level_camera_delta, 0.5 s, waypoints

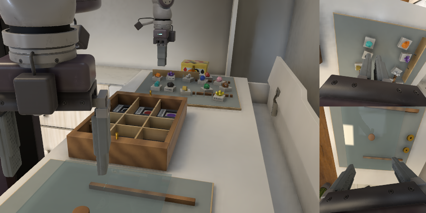R -116 190 299, 0 100 0, 100 0 6, 94. L 14 249 1082, 1 100 -2, 19 2 98, 13. Base. Camera 361, 1 37 93, 100 -2 0

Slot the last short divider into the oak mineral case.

R500499501500500500500 L531525663502498500500 B500500500
